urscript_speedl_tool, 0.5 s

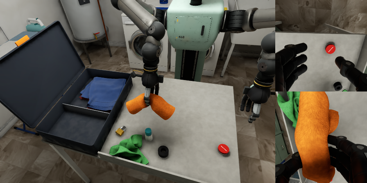R -5 601 551, -8 97 -23, 31 25 92, 27, tips 0 -28 144, 23 17 147, 0 17 146, -23 17 146. L 424 645 464, -6 98 -19, -32 -19 -93, 52, tips 0 36 145, 23 -34 146, 0 -34 146, -23 -34 146. Base. Camera 853, -7 70 71, 99 10 0

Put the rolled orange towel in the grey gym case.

speedl(in_tool([0.002, 0.000, 0.000, 0.00, 0.00, 0.00]), a=5) # right
rq_move(203) # right
set_thumb([0.000, 0.000, 0.000]) # right
set_index([0.000, 0.000, 0.000]) # right
set_middle([0.000, 0.000, 0.000]) # right
set_ring([0.000, 0.000, 0.000]) # right
speedl(in_tool([-0.002, 0.000, 0.000, 0.00, 0.00, 0.00]), a=5) # left
rq_move(149) # left
set_thumb([0.000, 0.000, 0.000]) # left
set_index([0.000, 0.000, 0.000]) # left
set_middle([0.000, 0.000, 0.000]) # left
set_ring([0.000, 0.000, 0.000]) # left
set_base([0.017, -0.138, 0.007])
